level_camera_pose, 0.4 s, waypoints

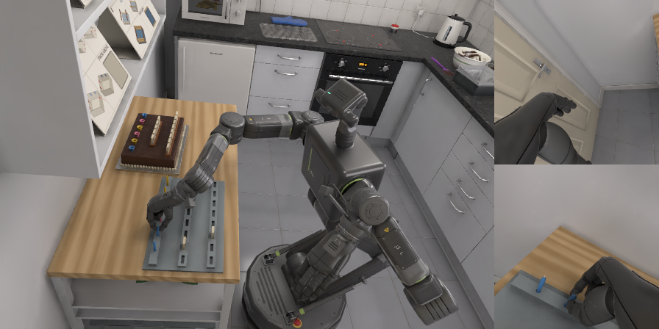R -175 938 757, -10 97 -21, -99 -10 -3, 0, tips 15 36 124, 17 54 125, 6 43 72, -9 40 64, -21 39 58. L 253 741 491, 0 100 1, 75 0 66, 96, tips 15 12 123, 21 -106 124, 4 -106 125, -13 -107 122, -28 -104 102. Base. Camera 999, 8 64 76, 99 -12 0
R456734439490597479401490497000t500500500i500500500m500500500r500500500l500500500 L563685373500600501575500566096t500500500i500500500m500500500r500500500l500500500 B500500500

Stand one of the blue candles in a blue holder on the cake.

R456733439t501510497i501491497m500500495r499500495l501500497
